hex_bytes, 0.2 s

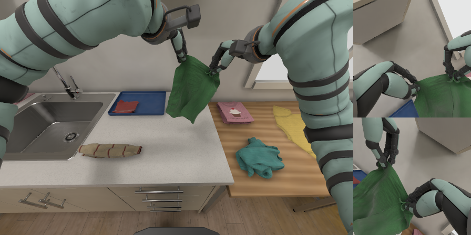R 113 140 356, -29 90 31, -10 -36 93, 0, tips 13 38 102, 18 47 105, 5 47 106. L 17 104 360, 35 89 30, -10 35 -93, 0, tips 16 -39 103, 19 -47 105, 4 -34 102. Base. Head 0 35. Camera 1364, 0 68 73, 100 0 0

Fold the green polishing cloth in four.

81E7EC85281C8E180EFFF8008008008008008008008008008507D37A181D7667F8FFF800800800800800800800800800800800800800800
